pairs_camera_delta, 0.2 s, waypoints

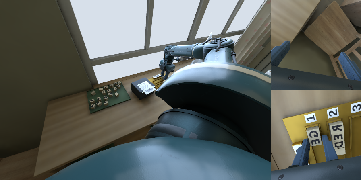R 225 -104 789, 0 71 71, 52 60 -61, 29. L -507 87 262, 0 71 71, -65 54 -54, 110. Base. Head -50 45. Camera 1296, 0 -71 -71

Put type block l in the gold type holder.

R: position x=-2 y=-9 z=-11 rotation rx=-0.1 ry=-0.2 rz=-0.1 | L: position x=+0 y=+0 z=+0 | base forward=+0 left=+0 turn_left=+0.0 | head pan=+0.3 tilt=+0.0
